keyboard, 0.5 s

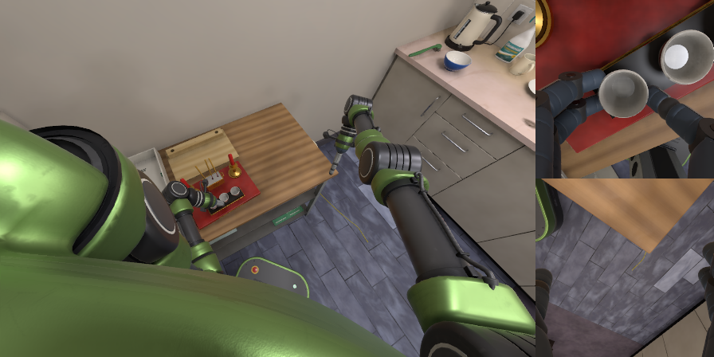R 296 741 496, 0 100 0, 35 0 94, 126, tips 0 -75 146, 12 74 147, -12 74 147. L -242 839 317, 0 97 23, 100 1 -4, 30, tips 0 24 145, 12 -24 146, -12 -22 146. Base. Camera 911, 0 88 47, 100 0 0

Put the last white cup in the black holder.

L> r7 z5 thumb 0 11 2 index 0 -10 2 middle 0 -9 2
